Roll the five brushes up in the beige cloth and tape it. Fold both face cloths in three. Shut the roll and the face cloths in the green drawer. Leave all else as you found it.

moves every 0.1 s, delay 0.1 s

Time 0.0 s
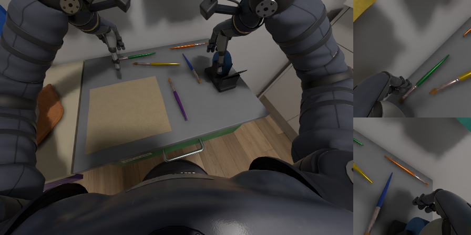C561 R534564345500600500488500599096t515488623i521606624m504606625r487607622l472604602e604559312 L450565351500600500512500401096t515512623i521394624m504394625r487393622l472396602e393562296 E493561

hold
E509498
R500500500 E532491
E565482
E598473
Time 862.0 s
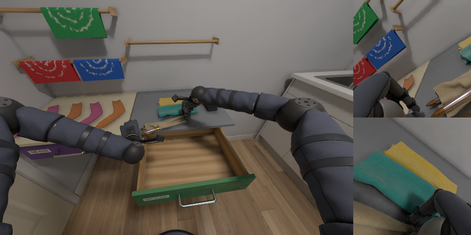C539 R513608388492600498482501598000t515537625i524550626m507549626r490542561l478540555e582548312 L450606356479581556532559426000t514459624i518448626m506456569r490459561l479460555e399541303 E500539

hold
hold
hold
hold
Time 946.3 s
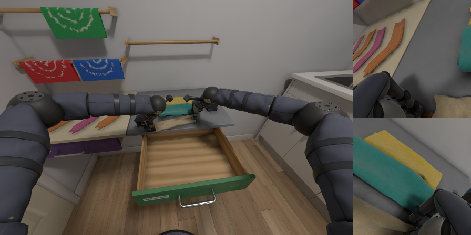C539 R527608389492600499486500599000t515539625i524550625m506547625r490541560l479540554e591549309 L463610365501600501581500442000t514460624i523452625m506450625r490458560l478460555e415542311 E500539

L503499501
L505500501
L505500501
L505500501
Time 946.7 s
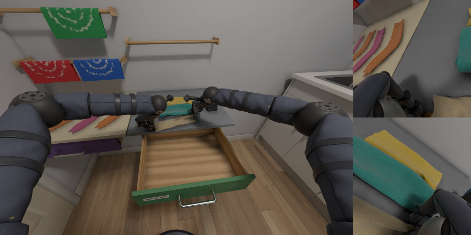C539 R527608389492600499486500599000t515539625i524550625m506547625r490541560l479540554e592549309 L465609365501600501581500442000t514460624i523452625m506450625r490458560l478460555e417542312 E500539

L504500501
L505500501t501493498i500500499m500503499
L505500501t501490497i500501499m500504498r500500499l501500499
L505500501t501494498i500499500m500502499r500499498l501499498
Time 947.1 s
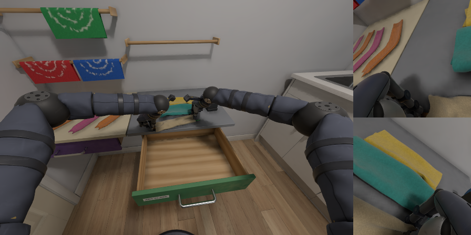C539 R527608389492600499486500599000t515539625i524550625m506547625r490541560l479540554e592549309 L467609366501600501581500442000t514459624i523453625m506451625r490458560l478460555e419543312 E500539

L505500501t501496499m500501499
L504500501r500501500l501500500
L503500501t501494499r500501501l500500501
hold
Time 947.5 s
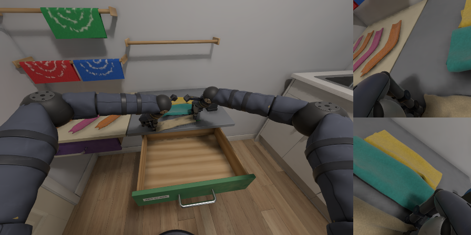C539 R527608389492600499486500599000t515539625i524550625m506547625r490541560l479540554e591549309 L469609367501600501581500442000t514460624i523453625m506450625r490458559l479459553e420543313 E500539

Li500501499m500502499
Li500502499
Lm500503499
hold
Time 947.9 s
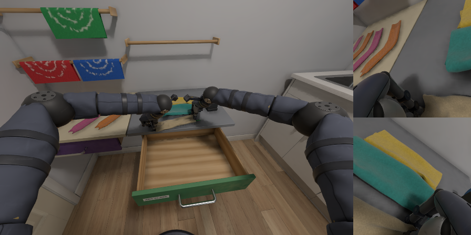C539 R527608389492600499486500599000t515539625i524550625m506547625r490541560l479540554e592549309 L469609367501600501581500442000t514459625i523454624m506450625r490459559l478459554e420543313 E500539

hold
Lm499503499
Lt502494498
hold
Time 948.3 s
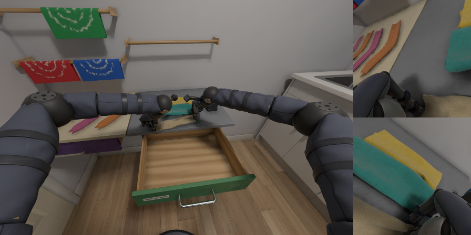C539 R527608389492600499486500599000t515539625i524550625m506547625r490541560l479540554e591549309 L469609367501600501581500442000t514459625i523454624m506450625r490459559l478459554e420543313 E500539

hold
hold
hold
hold
hold
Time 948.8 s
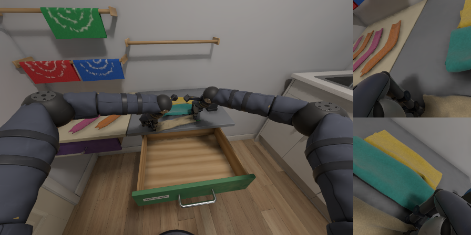C539 R527608389492600499486500599000t515539625i524550625m506547625r490541560l479540554e591549309 L469609367501600501581500442000t514459625i523454624m506451625r490459559l478459554e420543313 E500539

hold
hold
hold
hold
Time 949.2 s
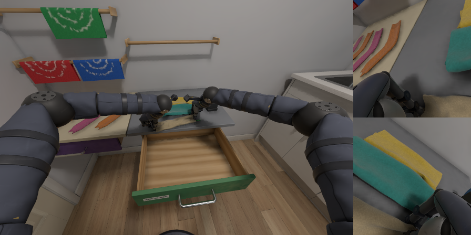C539 R527608389492600499486500599000t515539625i524550625m506547625r490541560l479540554e591549309 L469609367501600501581500442000t514459625i523454624m506451625r490459559l478459554e420543313 E500539

hold
hold
hold
hold
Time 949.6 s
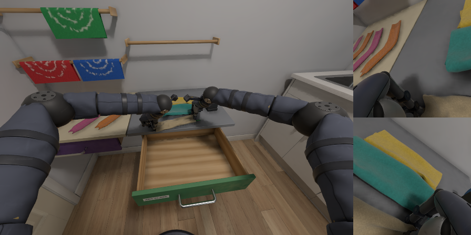C539 R527608389492600499486500599000t515539625i524550625m506547625r490541560l479540554e591549309 L469609367501600501581500442000t514459625i523454624m506451625r490459559l478459554e420543313 E500539

hold
hold
hold
hold
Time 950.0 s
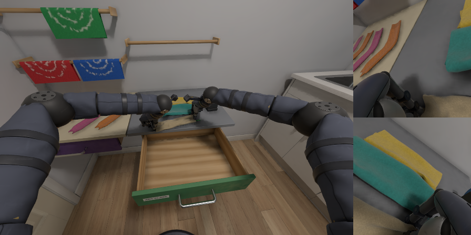C539 R527608389492600499486500599000t515539625i524550625m506547625r490541560l479540554e591549309 L469609367501600501581500442000t514459625i523454624m506451625r490459559l478459554e420543313 E500539

hold
hold
hold
hold
